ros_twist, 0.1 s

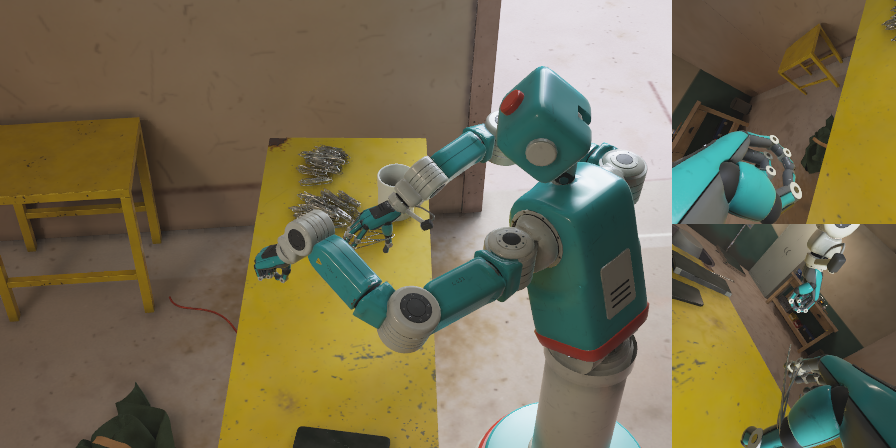R 344 228 681, 4 26 -96, 43 87 25, 62, tips 12 -1 81, 14 71 82, 3 70 83, -8 71 80, -17 59 71. L 371 420 714, 0 -1 -100, -94 -34 1, 0, tips 10 -27 72, 15 -32 72, 4 -29 45, -7 -27 40, -14 -27 36. Camera -598 1127 1857, 57 -50 -65, -67 -74 -2

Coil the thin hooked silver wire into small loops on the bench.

right_twist: {linear: {x: -0.049, y: -0.069, z: -0.065}, angular: {x: -0.66, y: 0.11, z: -0.06}}
right_gripper: {position: 0.063}
right_thumb: {thumb_x: 0.000, thumb_y: 0.000, thumb_z: 0.000}
right_index: {index_x: 0.000, index_y: 0.000, index_z: 0.000}
right_middle: {middle_x: 0.000, middle_y: 0.000, middle_z: 0.000}
right_ring: {ring_x: 0.000, ring_y: 0.000, ring_z: 0.000}
right_little: {little_x: 0.000, little_y: 0.000, little_z: 0.000}
left_twist: {linear: {x: 0.000, y: 0.000, z: 0.000}, angular: {x: 0.00, y: 0.00, z: 0.00}}
left_gripper: {position: 0.000}
left_thumb: {thumb_x: 0.000, thumb_y: 0.000, thumb_z: 0.000}
left_index: {index_x: 0.000, index_y: 0.000, index_z: 0.000}
left_middle: {middle_x: 0.000, middle_y: 0.000, middle_z: 0.000}
left_ring: {ring_x: 0.000, ring_y: 0.000, ring_z: 0.000}
left_little: {little_x: 0.000, little_y: 0.000, little_z: 0.000}
